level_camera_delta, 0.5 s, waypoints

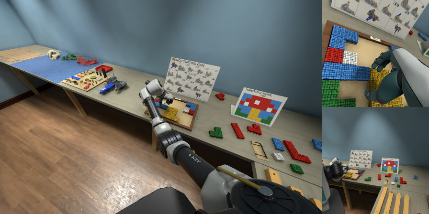R 54 527 585, 0 100 0, 77 0 64, 49, tips 15 15 124, 24 79 125, 6 79 125, -10 40 66, -21 39 60. Base. Head -26 38. Camera 600, 3 69 72, 100 -5 0

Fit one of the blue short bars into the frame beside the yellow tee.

R501501501500500500501t500500500i500500500m500500500r500500500l500500499 B514489424
